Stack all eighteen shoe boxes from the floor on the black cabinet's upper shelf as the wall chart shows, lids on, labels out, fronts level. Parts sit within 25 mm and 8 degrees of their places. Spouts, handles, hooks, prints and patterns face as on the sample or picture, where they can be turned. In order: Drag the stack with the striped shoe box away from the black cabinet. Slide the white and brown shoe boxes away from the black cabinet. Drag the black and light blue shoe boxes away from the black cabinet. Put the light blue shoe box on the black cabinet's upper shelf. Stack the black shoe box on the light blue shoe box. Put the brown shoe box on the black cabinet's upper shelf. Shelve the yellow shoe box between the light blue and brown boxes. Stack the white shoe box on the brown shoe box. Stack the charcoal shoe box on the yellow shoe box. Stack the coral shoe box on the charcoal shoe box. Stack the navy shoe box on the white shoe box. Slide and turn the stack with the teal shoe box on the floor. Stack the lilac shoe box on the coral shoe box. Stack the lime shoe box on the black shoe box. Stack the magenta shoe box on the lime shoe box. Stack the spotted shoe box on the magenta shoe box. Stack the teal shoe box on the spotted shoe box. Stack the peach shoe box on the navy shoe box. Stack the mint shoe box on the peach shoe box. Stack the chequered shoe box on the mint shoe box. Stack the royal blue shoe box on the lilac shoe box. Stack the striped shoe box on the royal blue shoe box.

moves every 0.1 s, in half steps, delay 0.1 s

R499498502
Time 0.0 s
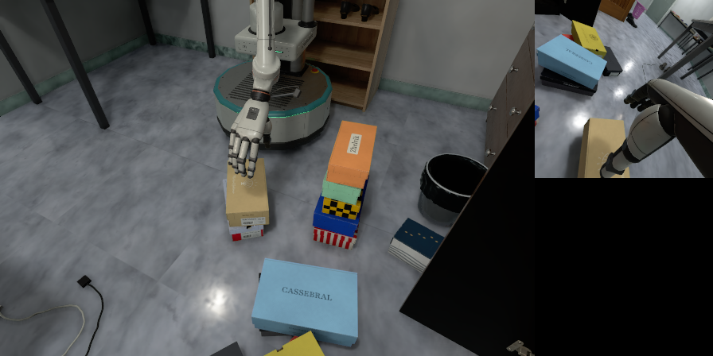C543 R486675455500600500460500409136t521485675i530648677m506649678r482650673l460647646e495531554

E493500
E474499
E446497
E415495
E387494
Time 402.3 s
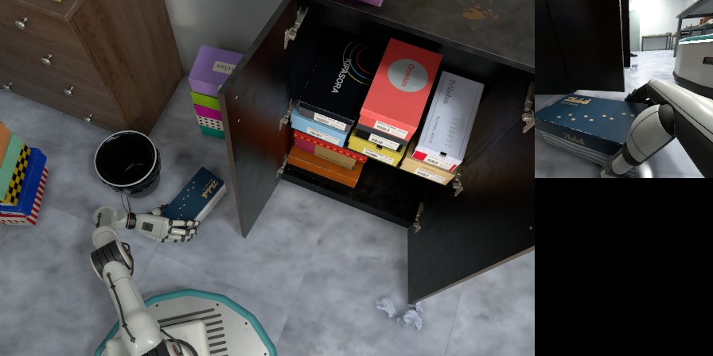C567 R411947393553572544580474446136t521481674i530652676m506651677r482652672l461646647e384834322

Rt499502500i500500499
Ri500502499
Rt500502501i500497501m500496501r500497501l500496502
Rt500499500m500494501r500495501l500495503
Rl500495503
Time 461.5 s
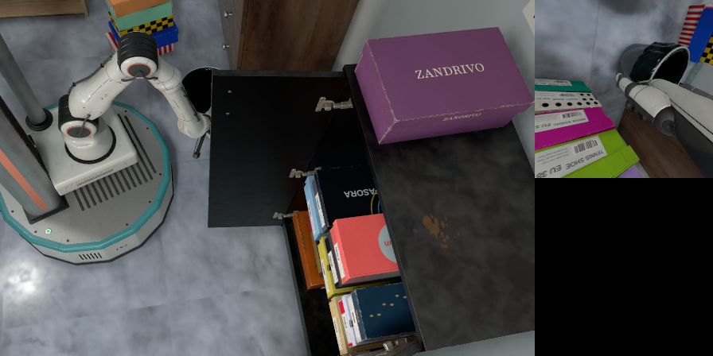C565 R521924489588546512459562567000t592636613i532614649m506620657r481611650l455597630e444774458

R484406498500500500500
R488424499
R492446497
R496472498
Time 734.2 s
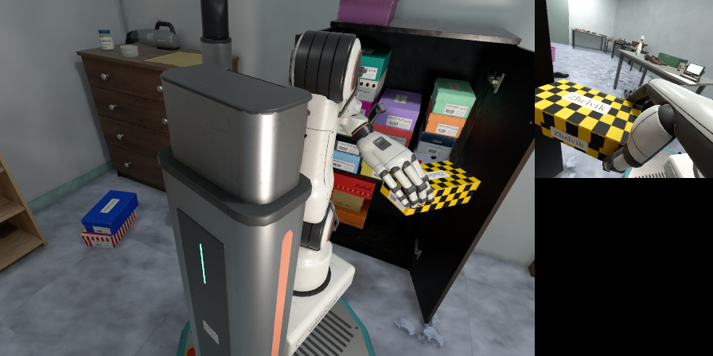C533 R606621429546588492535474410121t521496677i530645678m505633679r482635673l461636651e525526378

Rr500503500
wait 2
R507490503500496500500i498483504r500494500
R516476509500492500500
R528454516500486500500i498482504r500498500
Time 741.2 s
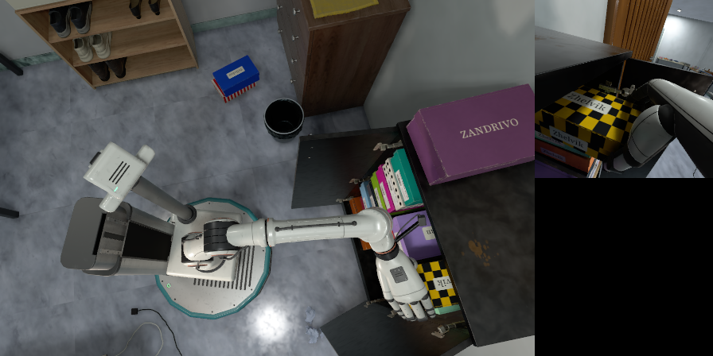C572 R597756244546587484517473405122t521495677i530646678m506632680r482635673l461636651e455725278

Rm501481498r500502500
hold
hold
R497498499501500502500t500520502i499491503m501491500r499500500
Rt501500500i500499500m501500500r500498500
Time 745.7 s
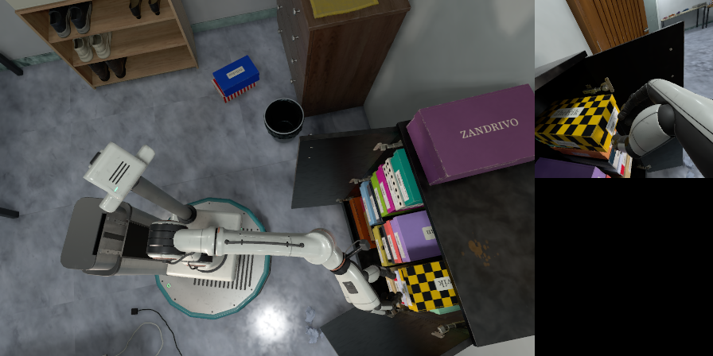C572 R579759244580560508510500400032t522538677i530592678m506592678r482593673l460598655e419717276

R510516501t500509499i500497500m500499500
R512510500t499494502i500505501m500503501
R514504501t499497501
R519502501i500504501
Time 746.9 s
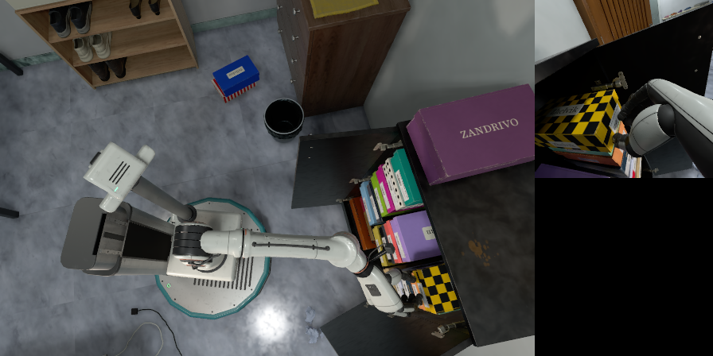C572 R597763242580560508510500401029t521541676i530592678m506592678r482593673l460596655e437719275

R532498491
R521498492
R513498495
R510498497
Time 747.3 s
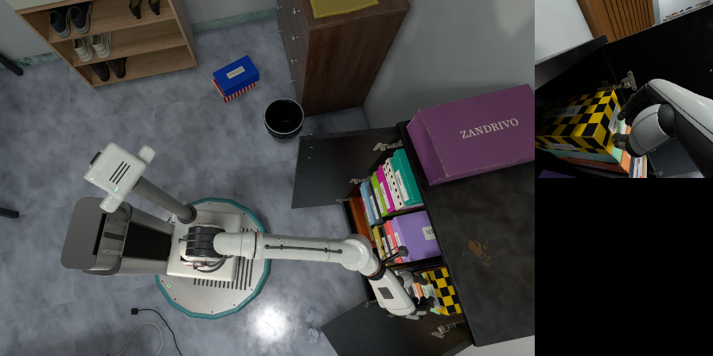C572 R605763240580560508510500401029t521541676i530592678m506592678r482593673l460596655e444721274

hold
R499496498
hold
hold
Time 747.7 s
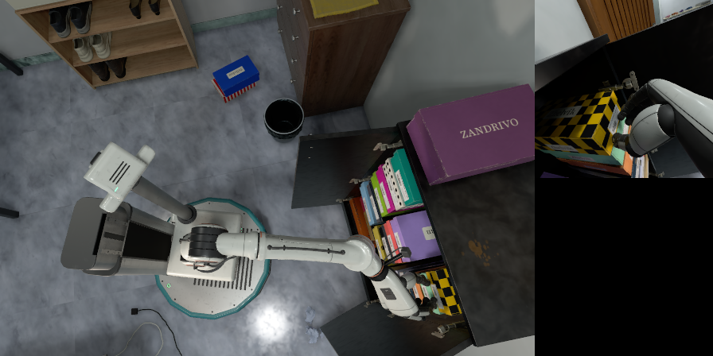C572 R606763240580560508510500401029t522541676i530592678m506592678r482593673l460596655e446722274

R500498500
R492498498
R476498495
R461496493
R450496490
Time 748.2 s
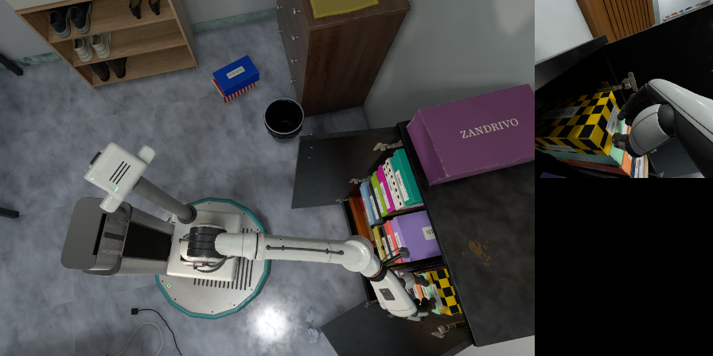C572 R604763239580560508510500400029t522541676i530592678m506592678r482593673l460596655e444721274

R450498490
R455500491
R471500494
R486500496
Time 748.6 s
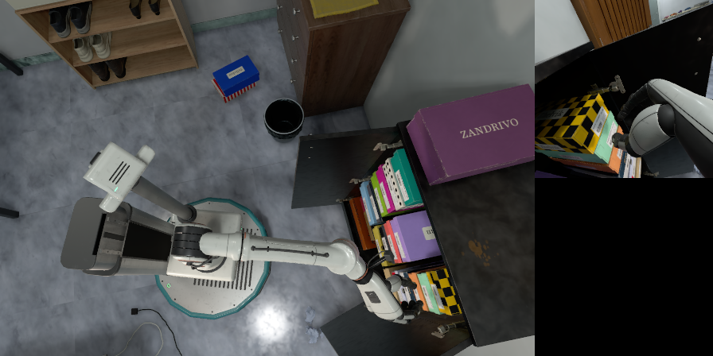C572 R595763238580559508510500400029t522541676i530592678m506592678r482593673l460596655e434719274

hold
hold
hold
hold
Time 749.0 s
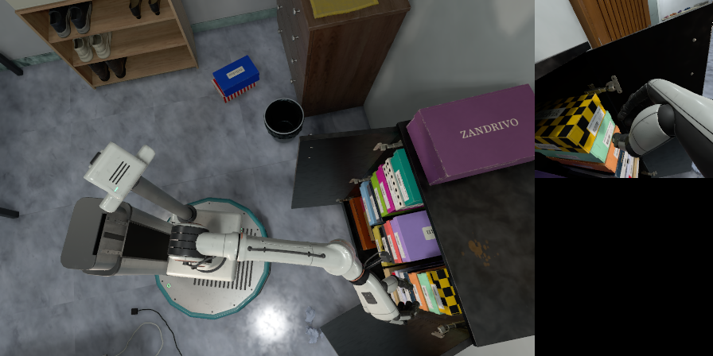C572 R593763237580560508510500400029t522541676i530592678m506592678r482593673l460596655e433718274

R494506506498494501500t500497500i500503500m500503500r500503500l501503500
R489518513495488503500t500491500i500508500m500508500r500508500l501509500
R483532519491484505500t500486500i500513500m500513500r500513500l500514500
R479544524488478507500t500483500i500516500m500516500r500515500l500516500
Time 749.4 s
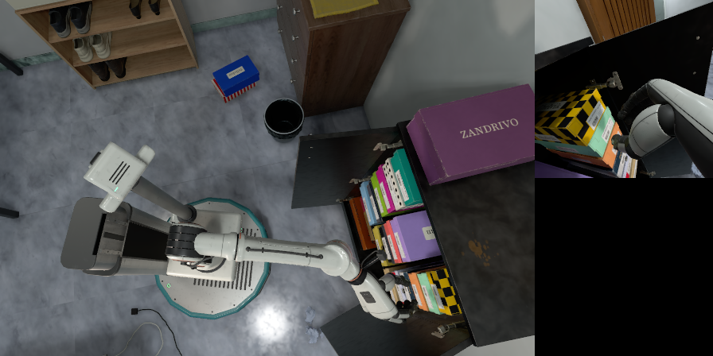C572 R592766239578561511516498401041t522535676i530598678m506598678r482599673l461602655e432718274

R473556530486472508500t500483500i500517500m500517500r500516500l500516500
R469562534486470508500t500483500i500517500m500517500r500517500l500516500
R465568535487470510500t500483500i500517500m500517500r500518500l501512499
R465570532487470510500t500483500i500517500m500517500r500517500l501510497
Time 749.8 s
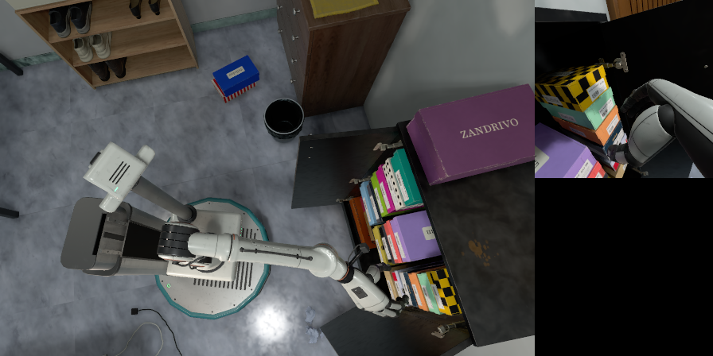C572 R586779247571567520536489407085t521513677i530620679m506620678r482621673l461625655e426717274

R463570528490470511500t500482500i500517499m500517500r500517500l500514495
R462568527492470510500t500485500i500512500m500517500r500514500l499516493
R463566524493474509500t500484498i500516498m500517499r500514499l499515493
R463564520493476509500t500483494i500516494m500516495r500517495l499515491
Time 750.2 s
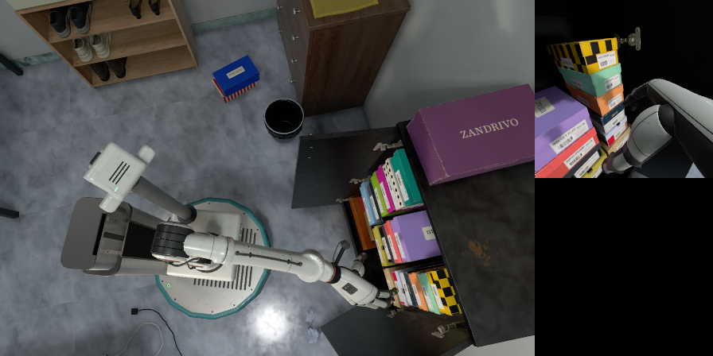C572 R578794253561574529557485419130t521491677i530642678m505643678r482642673l461642648e422717275

R463566524495476508500t500481491i500516492m500516492r500518492l500514490
R463566524495474508500t500483489i500516489m500516489r501510493l501510493
R458572523496474509500t501489493m500511493r500510493
R453574518499474510500t497496496r500508495l500506496
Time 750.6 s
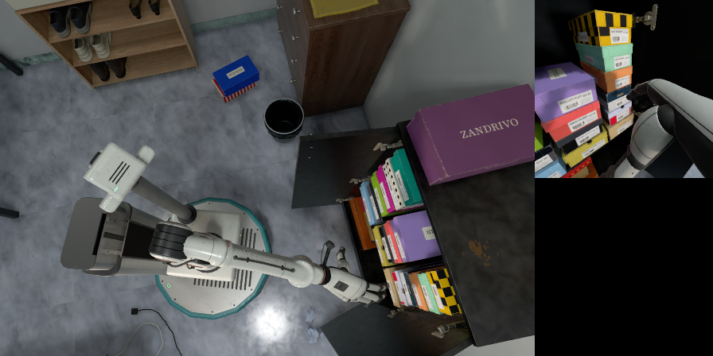C572 R569808259550579536572485432136t522468666i530663668m505664668r483660665l462656640e422717275

R447580517502474511500t499499499l499506495
R443582517502474511500r500502499l499506495
R438580518503474510500
R434582518503472510500
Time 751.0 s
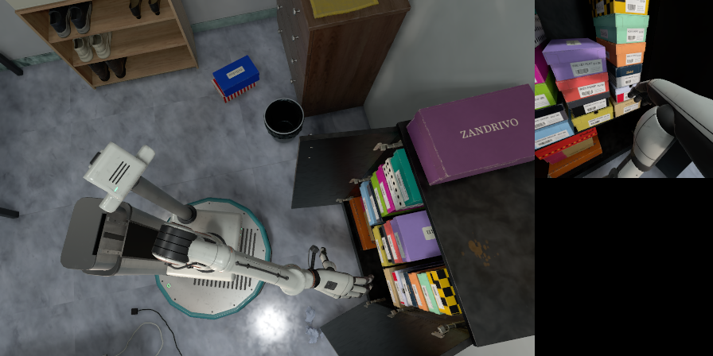C572 R557826263537582545584491447136t521466664i530666665m505667666r482668661l460664633e424717273

R432582514508472509500
R428578512511472510500
R423576511514472508500
R420570510517474506500
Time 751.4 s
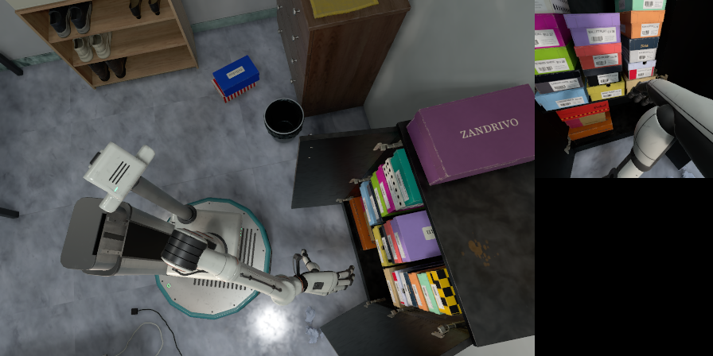C572 R540843267521580556594499466136t521466664i530666665m505667666r482668661l460665633e431718269

R420564505521476504500
R417560500524476502500
R422546497526480496500
R429534493525484495500
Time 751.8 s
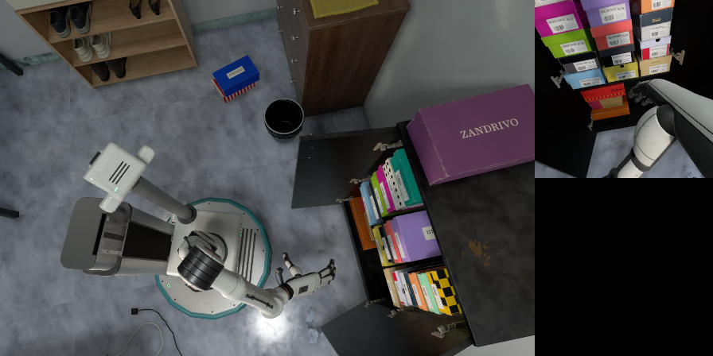C572 R522856269509570570599503484136t521466664i530666665m505667666r482668661l460665633e441722258

R447522492520488495500
R465512492516492495500
R481506495
hold
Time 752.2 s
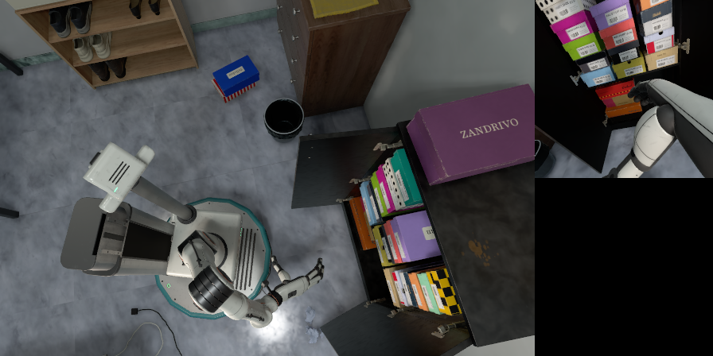C572 R512859269507560580600500492136t521466664i530666665m505667666r482668661l460665633e448729244

hold
hold
hold
hold
R503500501
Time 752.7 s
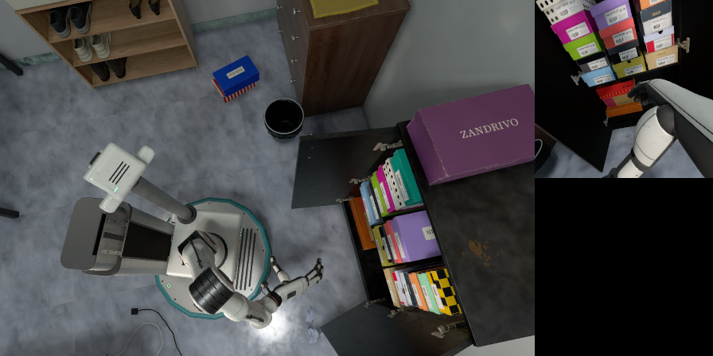C572 R511860268506560580600500492136t521466664i530666665m505667666r482668661l460665633e448729243

hold
hold
hold
B497502504
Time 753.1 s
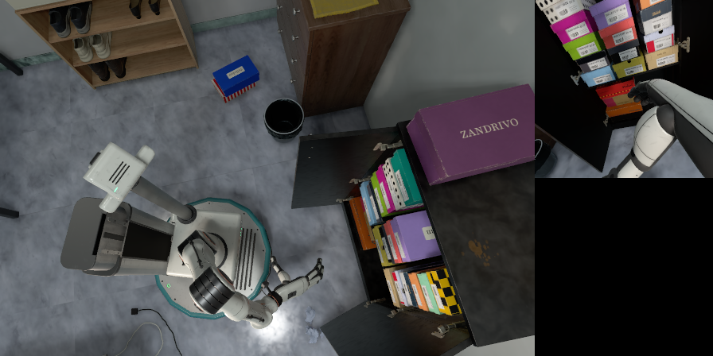C572 R512860269506560580600501492136t521466664i530666665m505667666r482668661l460665633e448729243

B489506514
B477512528
B464518542
B454522554
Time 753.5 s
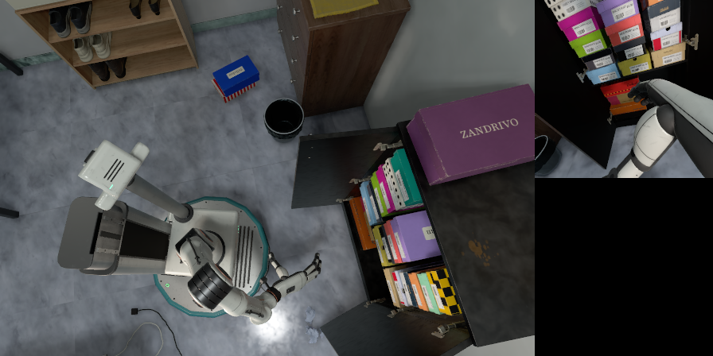C572 R508860276503559580600501496136t521466664i530666665m505667666r482668661l460665633e445729248

B448525562
B446526565
B445526566
B447524564
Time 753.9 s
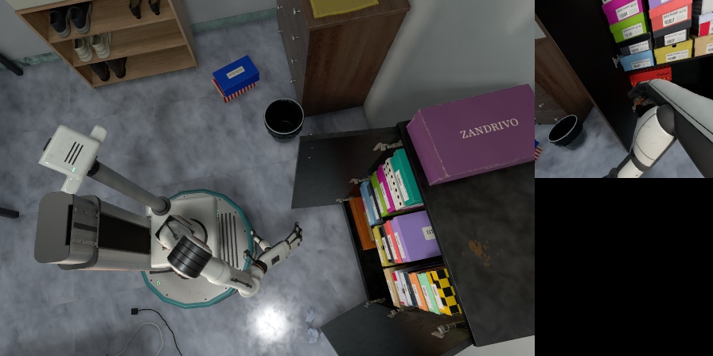C572 R485860307488560579599501514136t521466664i530666665m505667666r482668661l460665633e429729268

B453522558
B462518547
B473514533
B485508519
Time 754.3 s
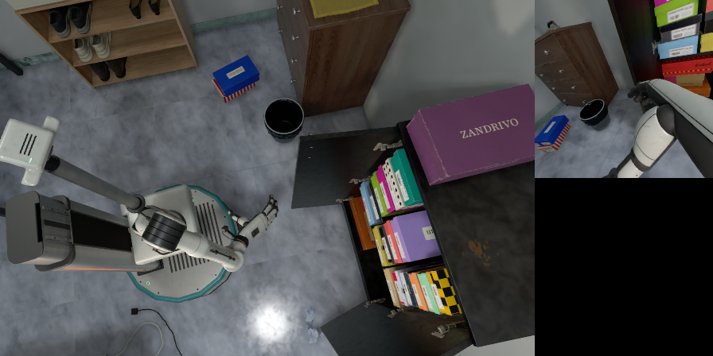C572 R458860332475560576595500531136t521466664i530666665m505667666r482668661l460665633e410729284

B497504509
B507507511
B514516522
B520527535
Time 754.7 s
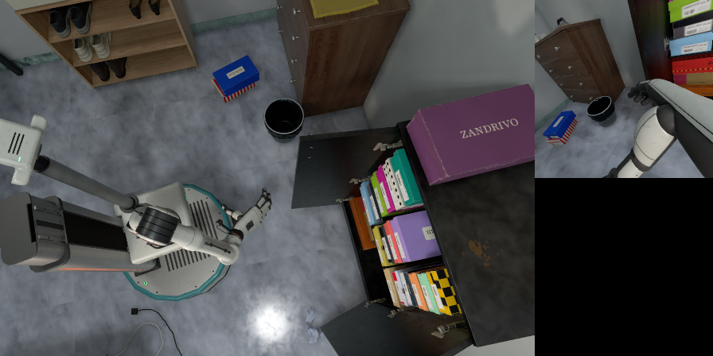C572 R454860338472560575594500535136t521466664i530666665m505667666r482668661l460665633e407729289

B526536546
B532543556
B535547563
B537551568
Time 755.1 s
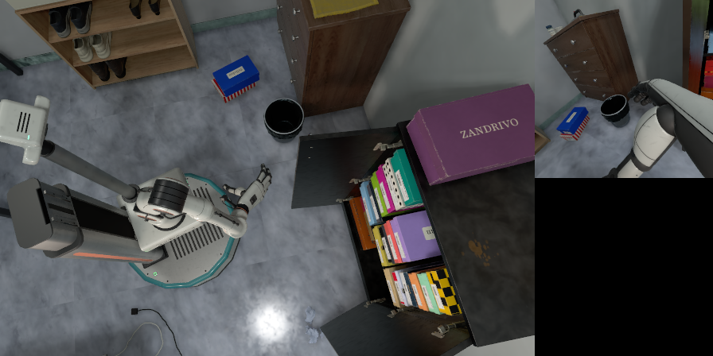C572 R452860369462559571588500547136t521466664i530666665m505667666r482668661l460665633e413729314

B538553571
B538553570
B536549566
B534546562
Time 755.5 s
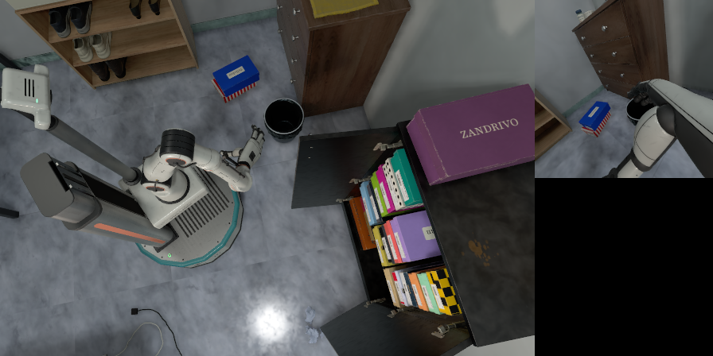C572 R442860417448560561576501565136t521466664i530666665m505667666r482668661l460665633e415729354

B530540554
B525533545
B519524534
B512515522
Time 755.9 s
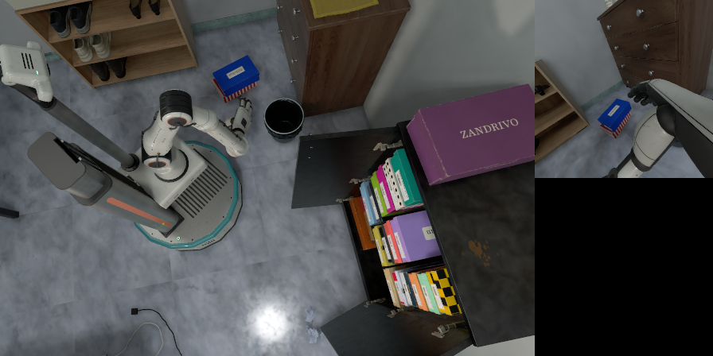C572 R427860452438560551564501577136t521466664i530666665m505667666r482668661l460665633e411729385

B505506509
hold
hold
R490512511497496496500 B500501500
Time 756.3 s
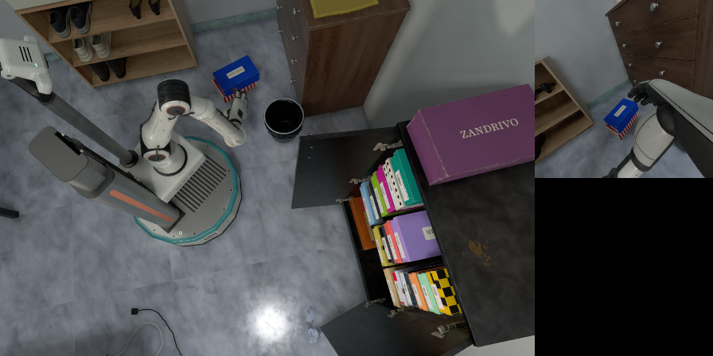C572 R423860459436560549561501579136t521466664i530666665m505667666r482668661l460665633e409729392

R480528523495490493500
R468546538493484488500
R462558546492482485500
R451570549489478481500
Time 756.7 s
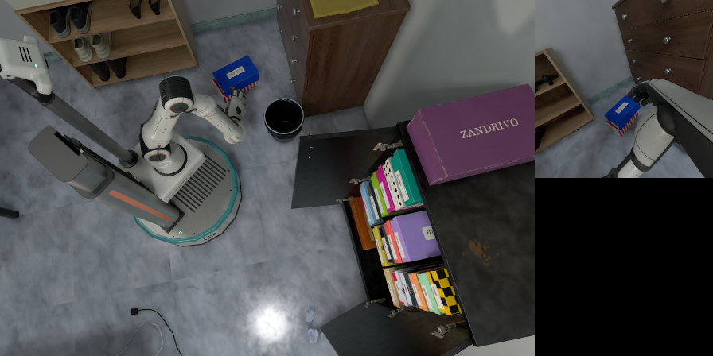C572 R419866464436564542555500583136t521466664i530666665m505667666r482668661l460665633e411731397

R446578551489476477500
R445580548490476475500
R443580548491476473500
R445578544492476471500
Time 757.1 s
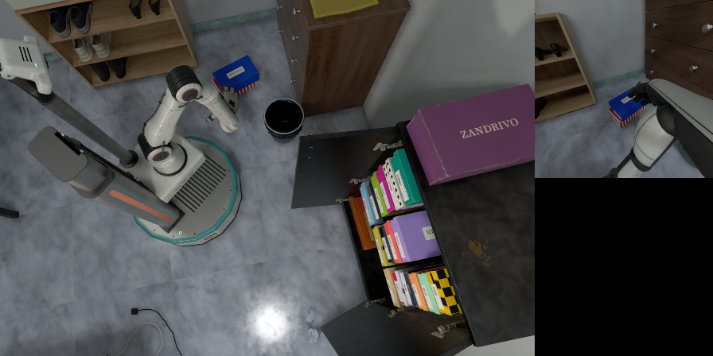C572 R408883474440576525539501592136t521466664i530666665m505667666r482668661l460665633e414738413

R445580544492476471500
R447578543495476471500
R451576540497476470500
R453574537497476470500
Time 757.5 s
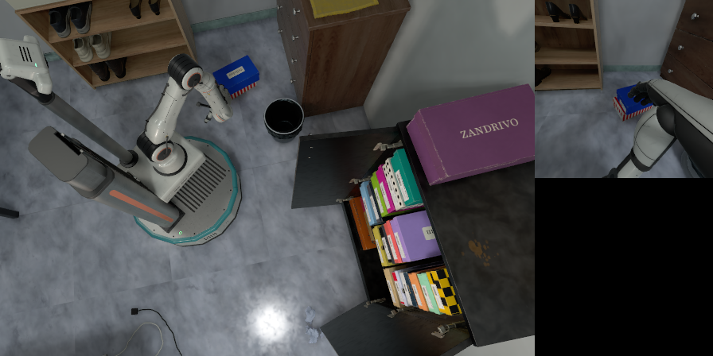C572 R397902483454588509520501598136t521466664i530666665m505667666r482668661l460665633e411746430

R452576539498478468500
R456572539500478469500
R459570538503478468500
R463564538505478467500
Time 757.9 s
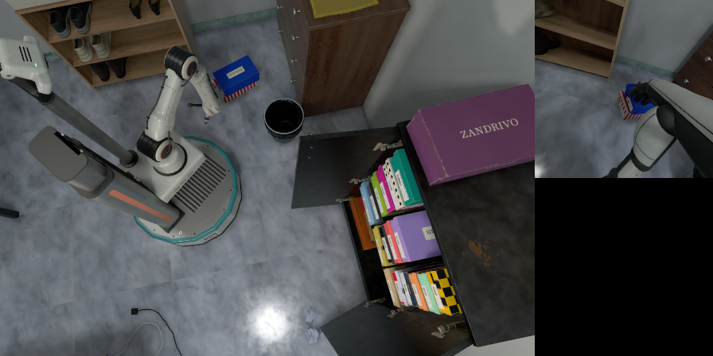C572 R388919491473596499502502600136t521466664i530666665m505667666r482668661l460665633e402756447

R463564538505478467500
R467560539505480467500
R468558542508480466500
R472554544510482467500
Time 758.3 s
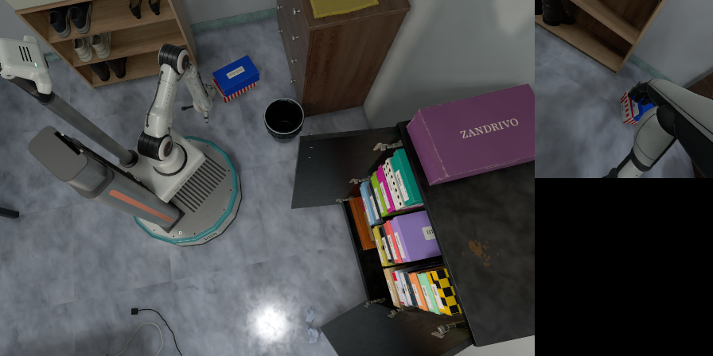C572 R381933499497600499486501599136t521466664i530666665m505667666r482668661l460665633e390766459

R476550544510482467500
R477546547511482465500
R478544549512484466500
R482538549514484467500
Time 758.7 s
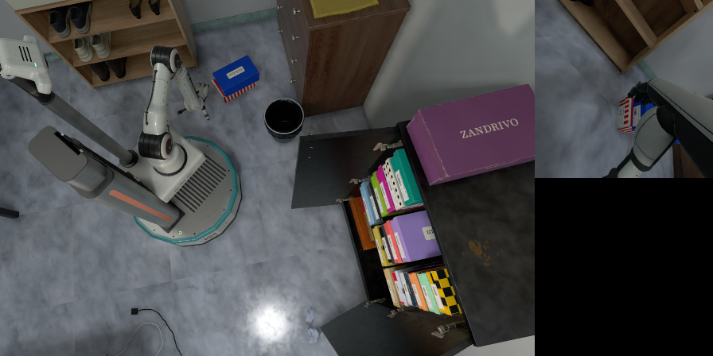C572 R377945510521598505472501596136t521466664i530666665m505667666r482668661l460665633e376778467

R484534550515484465500
R487530554515486465500
R489528555517488466500
R492522556517488466500
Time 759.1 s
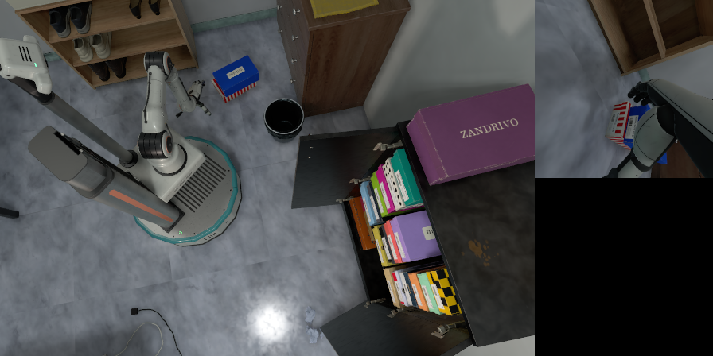C572 R375953521543588517462501592136t521466664i530666665m505667666r482668661l460665633e364791471

R496518558518490464500
R500512558520490465500
R502510559520492465500
R507510557519494467500
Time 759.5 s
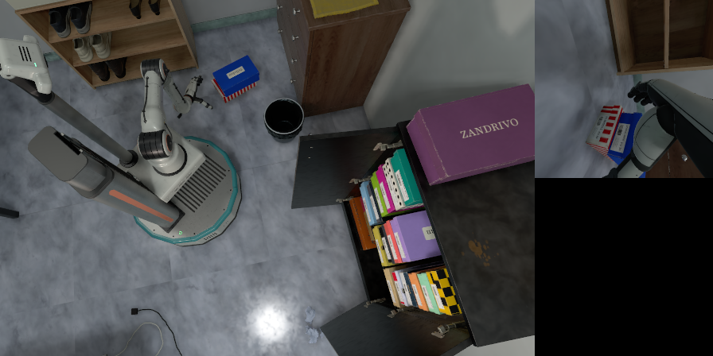C572 R375957535562572531455501589136t521466664i530666665m505667666r482668661l460665633e355805472

R514510554516494472500
R523516545513496478500
R531522540512498486500
R537528529508498493500
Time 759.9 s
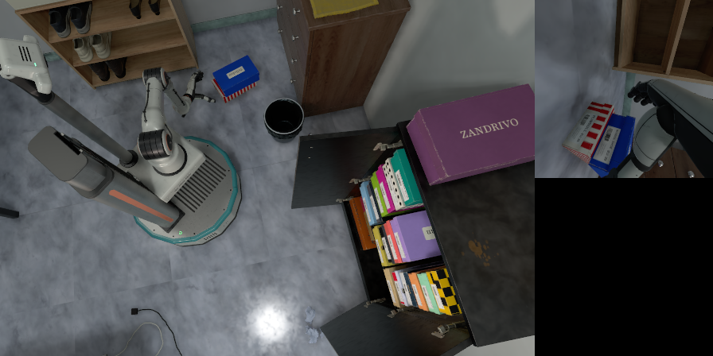C572 R378959547574554539452501588136t521466664i530666665m505667666r482668661l460665633e352819471

R538528523504498497500
R532524516
R523516512
R513506506
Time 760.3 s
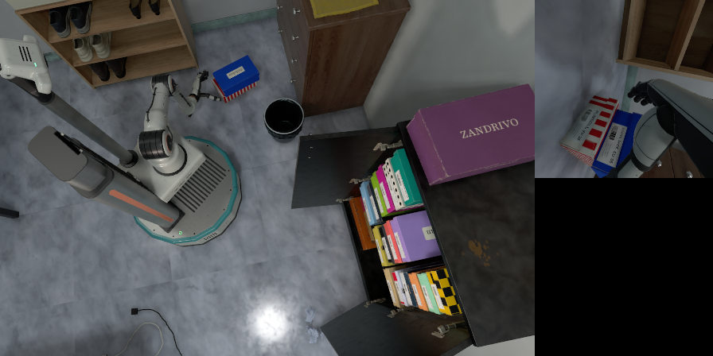C572 R385966552576550541452501588136t521466664i530666665m505667666r482668661l460665633e357830469

hold
hold
hold
hold
hold
